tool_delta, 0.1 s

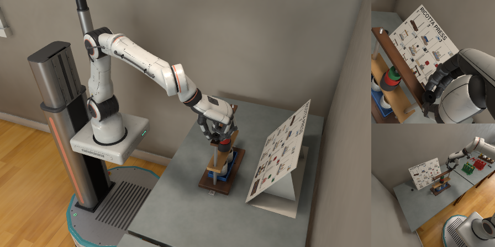R 77 764 885, 0 100 1, 100 0 9, 22, tips 22 46 176, 34 91 178, 8 87 177, -14 61 79, -31 60 72. Base. Camera 1055, -3 62 78, 100 4 0

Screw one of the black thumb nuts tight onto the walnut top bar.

R500500502500500512485t502514496i498491497m500497499r500500500l501500500 B500500500
